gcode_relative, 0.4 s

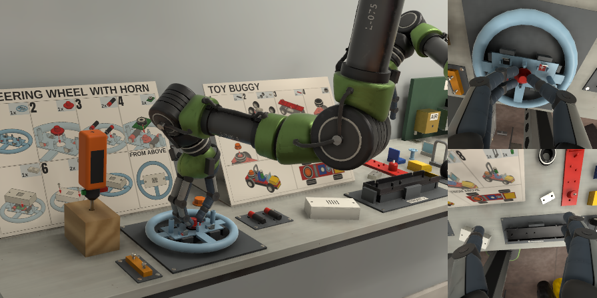R 618 -139 193, 14 5 -99, 30 -95 0, 126, tips 0 -75 146, 12 74 147, -12 74 147. L 384 397 44, -3 6 -100, 36 -93 -6, 13, tips 0 16 145, 12 -14 146, -12 -15 146. Base. Camera -691 721 524, 90 -32 -28, -31 -95 7

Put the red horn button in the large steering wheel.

T2 G91 G1 X-0.1 Y-0.2 Z-6.8 A0.0 B0.0 C0.0 S0.0
